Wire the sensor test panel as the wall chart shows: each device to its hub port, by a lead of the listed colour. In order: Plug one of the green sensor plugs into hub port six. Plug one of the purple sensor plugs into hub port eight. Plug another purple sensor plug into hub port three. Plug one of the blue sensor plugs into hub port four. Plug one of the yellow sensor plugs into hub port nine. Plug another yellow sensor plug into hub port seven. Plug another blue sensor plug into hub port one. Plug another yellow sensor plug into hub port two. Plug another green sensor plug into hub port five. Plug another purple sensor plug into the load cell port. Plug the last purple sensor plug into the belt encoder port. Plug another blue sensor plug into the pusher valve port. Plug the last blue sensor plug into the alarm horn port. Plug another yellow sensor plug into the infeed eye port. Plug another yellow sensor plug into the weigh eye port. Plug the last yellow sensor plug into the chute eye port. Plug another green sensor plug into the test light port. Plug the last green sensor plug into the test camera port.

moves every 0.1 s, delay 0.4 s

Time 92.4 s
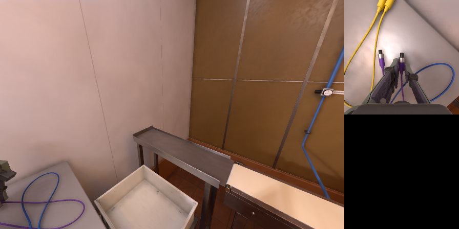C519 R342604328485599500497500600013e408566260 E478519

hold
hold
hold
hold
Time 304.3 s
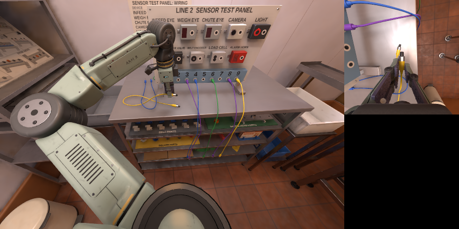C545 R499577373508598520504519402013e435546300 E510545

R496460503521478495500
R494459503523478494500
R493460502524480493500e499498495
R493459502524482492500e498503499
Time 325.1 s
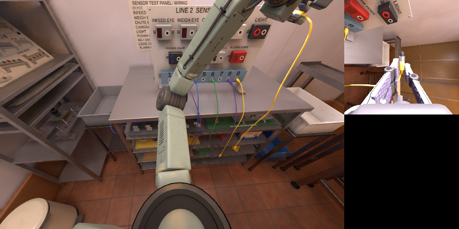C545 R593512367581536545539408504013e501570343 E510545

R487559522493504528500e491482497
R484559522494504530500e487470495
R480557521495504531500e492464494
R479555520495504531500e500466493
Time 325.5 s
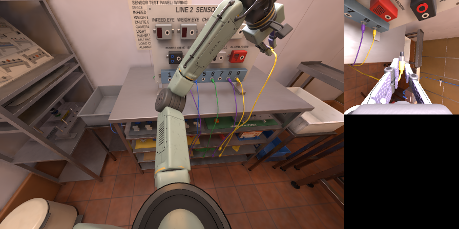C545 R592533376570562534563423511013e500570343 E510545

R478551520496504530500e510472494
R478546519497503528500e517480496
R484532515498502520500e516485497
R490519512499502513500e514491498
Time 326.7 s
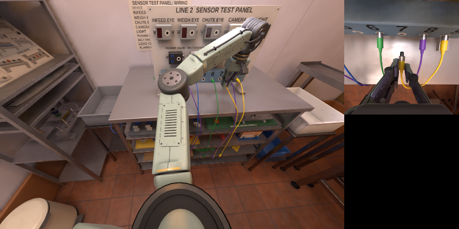C545 R575580395499598517600500508013e505551339 E510545

hold
hold
hold
hold
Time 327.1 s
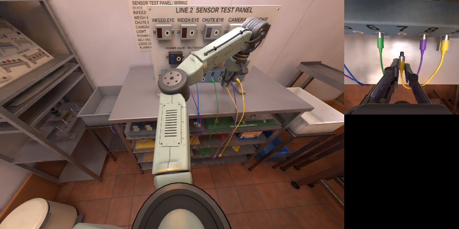C545 R575580395499598517600500508013e505551339 E510545

hold
hold
hold
hold
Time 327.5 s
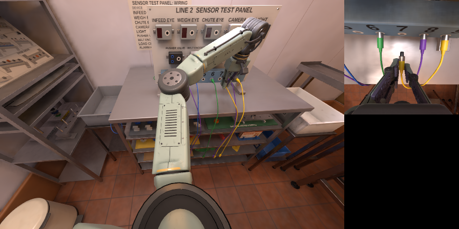C545 R575580395499598517600500508013e505551339 E510545

hold
hold
hold
R500500505
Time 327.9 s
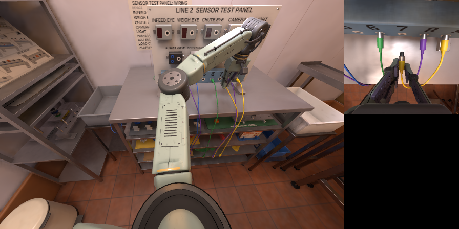C545 R575580395499598517600500508013e505551339 E510545

R499499510
R498499516499501500500
R498499520
R498500519
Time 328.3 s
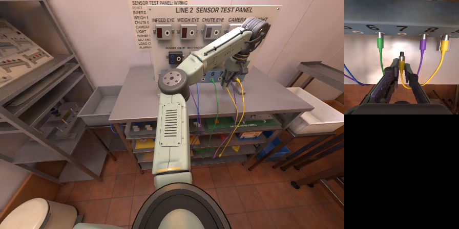C545 R575580395499598517600500508013e505551339 E510545

R499500515
R499500511
R500500510
R500500510
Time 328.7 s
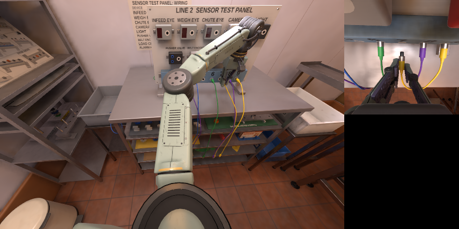C545 R575579402499599516600500507013e511551339 E510545

R499500511501501500500
R500500511
R500500510
R500500507
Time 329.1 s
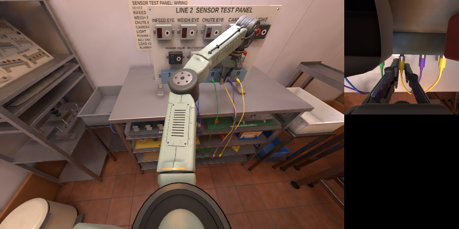C545 R575579406499599516600500507013e515551339 E510545

R500500506
R500500502
R500500499
R500500498
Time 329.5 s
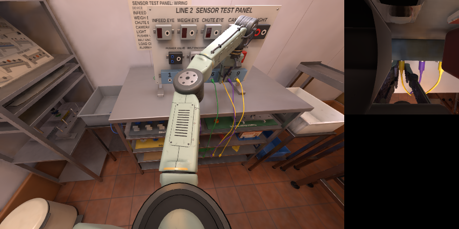C545 R574579408498599515600501506013e517551338 E510545

hold
hold
hold
R500500500
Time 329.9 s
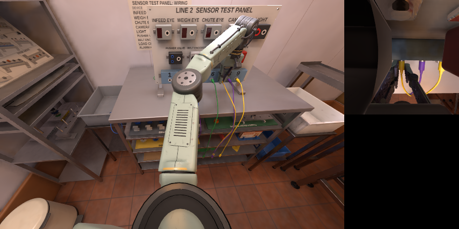C545 R574579408499599516600500506013e515551338 E510545

R500500500500499500515
hold
hold
hold
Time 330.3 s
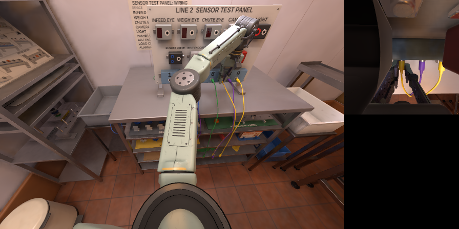C545 R574579408499599517600500506013e514551339 E510545

hold
hold
R500498499
R501489494e500492498
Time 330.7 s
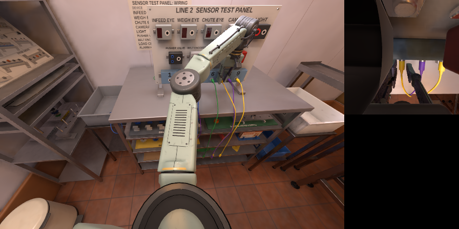C545 R574579408499599517600500507027e514551339 E510545

R501479487e497486496
R501473476
R501474471
R500484480
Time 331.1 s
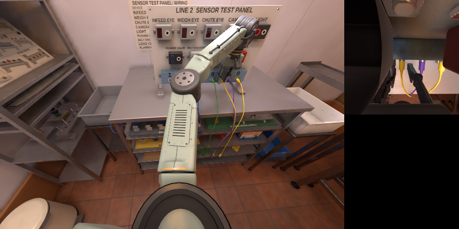C545 R574579407499599517600500507029e514550338 E510545

R500494492
hold
hold
hold
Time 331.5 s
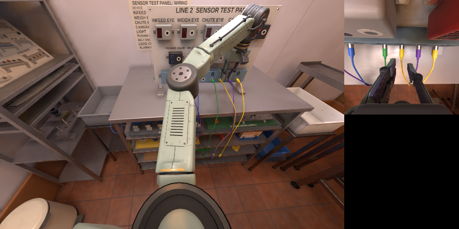C545 R575570399499598517600500507029e511546337 E510545

R491500496498502501500
R479500492497503501500
R464500487496505500500e461502500
R454500482495506500500e451501497
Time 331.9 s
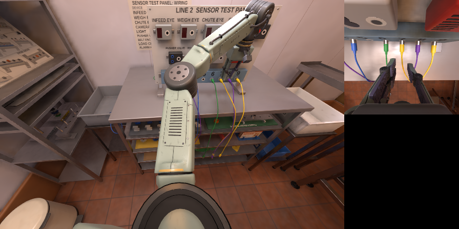C545 R575568397499599517600500507029e510545337 E510545

R448500480494507501500e446495491
R446500479494507501500e447496488
R446501480494507500500e448494484
R447503481494508499500e450496481
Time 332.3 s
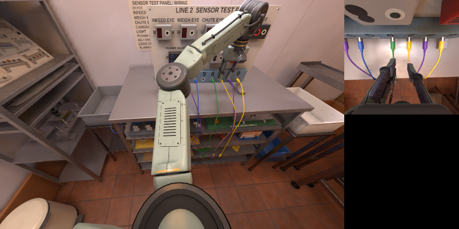C545 R567568394499599514600501503029e502546337 E510545

R446504483494508499500e453500481
R445505485494508499500e455501478
R449506489495508498500e460499477
R452507492496508497500e465503480
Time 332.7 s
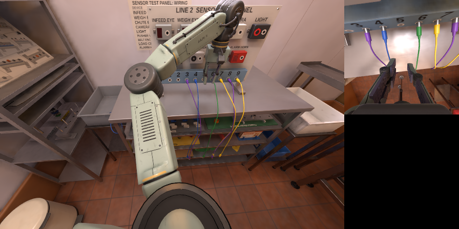C545 R546568386500600507600501493029e479544333 E510545

R463506496497507498500e476507487
R473506499498505498500e484508492
R487504501499503499500
hold
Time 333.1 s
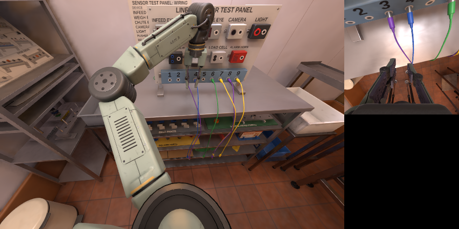C545 R524571380502600500598498482029e460544323 E510545

hold
R500500500
B500500501
B503500507
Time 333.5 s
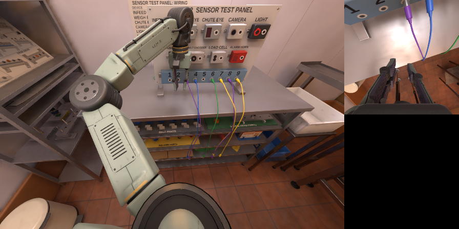C545 R512573379506600497596494474029e452547319 E510545

B508500519
B514500534
B520500548
B525500560
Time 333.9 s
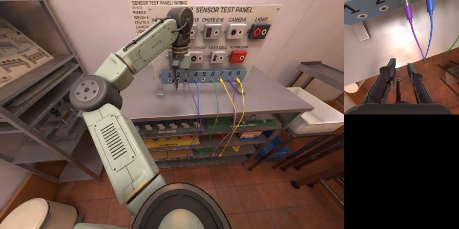C545 R512573379505600497596494474029e453547319 E510545

B529500567
B531500572
B532501576
B531501575
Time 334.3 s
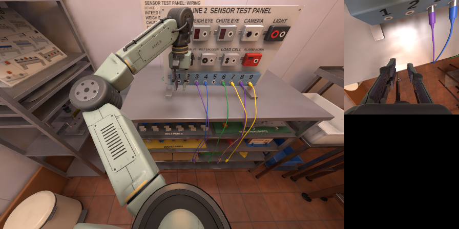C545 R512573379505600497596495474029e452547319 E510545

B530501571
B527500564
B523500555
B517500541
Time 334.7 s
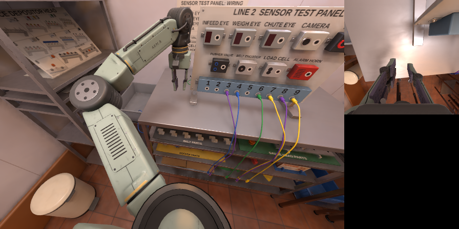C545 R512573379505600497596494474029e452547319 E510545

B511500527
B505500514
hold
hold
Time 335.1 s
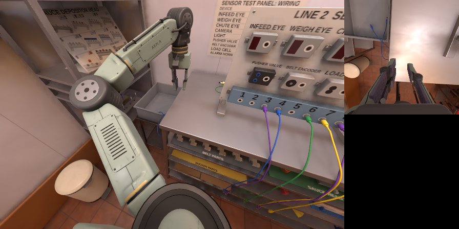C545 R512573379505600497596494474029e451547319 E510545

hold
hold
hold
hold
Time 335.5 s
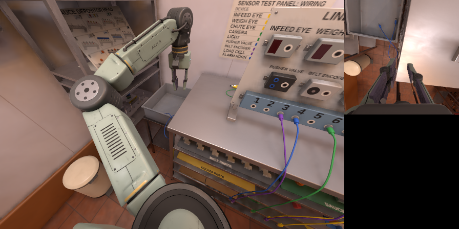C545 R512573379505600497596494474029e453547319 E510545

R496506507499501501500e502497500
R491513516497503502500e508493503
R484520527494505504500e516498511
R479525536492507506500e525507520
R476531540492508506500e529514525
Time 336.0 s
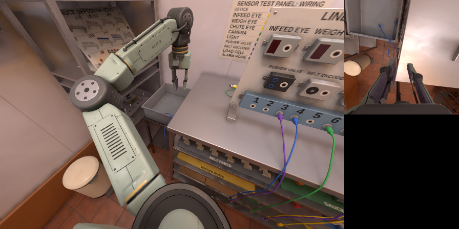C545 R512573379505600497596494474029e453546319 E510545

R477533539492508506500e534511524
R477531538492508506500e542508524
R479527537493508506500e550511525
R485523528495505504500e542514519
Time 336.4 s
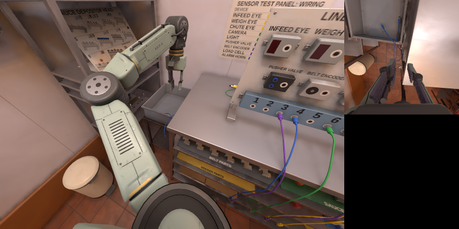C545 R506580389500599489595497468029e459547324 E510545

R491519516498503503500
R496512506500502502500
R498506503
R500503502
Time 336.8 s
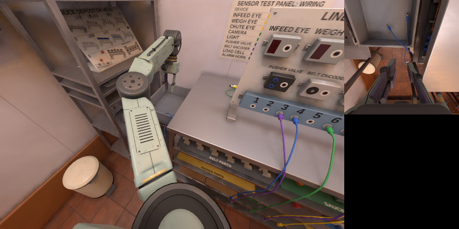C545 R497592405491597477591499458029e476552334 E510545

R500502501
hold
hold
hold
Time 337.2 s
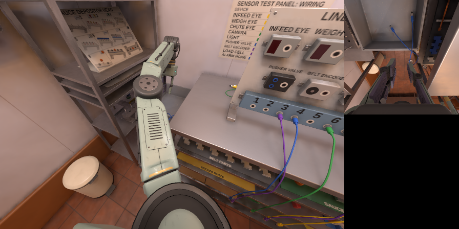C545 R494598409488596475589500455029e483555337 E510545

B502500500
B512501499
R500500500 B527501499
B542502498
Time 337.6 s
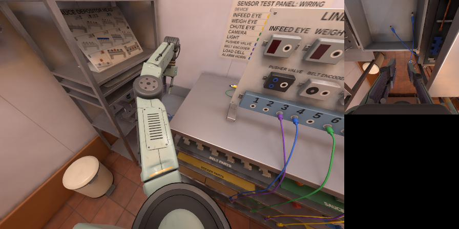C545 R494599409488596476589500455029e483555337 E510545

B553502498
B559502497
B559502498
B554502498
